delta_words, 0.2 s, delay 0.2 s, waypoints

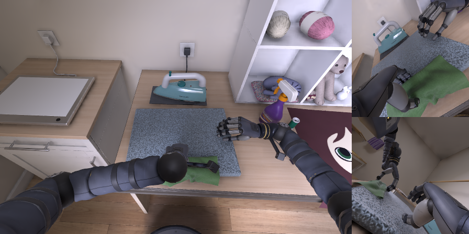R 187 561 367, -82 56 9, -57 -82 -8, 40, tips 15 19 124, 21 74 125, 4 74 125, -13 75 122, -27 77 110. L 26 588 262, 5 100 -5, -8 -4 -100, 46, tips 16 -16 124, 21 -77 125, 4 -76 125, -13 -75 122, -28 -74 109. Base. Head 0 50. Camera 1367, 0 77 64, 100 0 0

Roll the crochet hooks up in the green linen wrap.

R right 0 cw 1 open 1t500500501i500500500m500500500r500501500l500500500 L up 4 away 2 tipnear 6 tipleft 1 open 16t498510500i500491500m500490500r500488499l500485500 B500500500 E500499
